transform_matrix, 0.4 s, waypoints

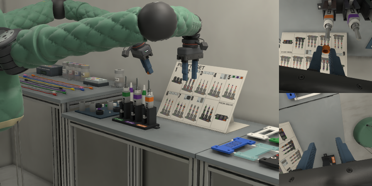R 726 -465 274, 0 0 -100, -100 -7 0, 46. L 760 -180 263, 41 -9 -91, 21 98 0, 17. Camera -619 -1731 591, 64 74 -20, 76 -65 0
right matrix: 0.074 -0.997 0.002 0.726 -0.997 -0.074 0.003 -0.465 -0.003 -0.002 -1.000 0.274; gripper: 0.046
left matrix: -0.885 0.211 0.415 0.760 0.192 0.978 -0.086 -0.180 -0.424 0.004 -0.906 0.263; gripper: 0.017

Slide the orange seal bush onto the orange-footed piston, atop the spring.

right matrix: 0.074 -0.997 0.002 0.726 -0.997 -0.074 0.004 -0.466 -0.004 -0.002 -1.000 0.274
left matrix: -0.884 0.211 0.416 0.759 0.192 0.977 -0.087 -0.181 -0.425 0.003 -0.905 0.249; gripper: 0.000
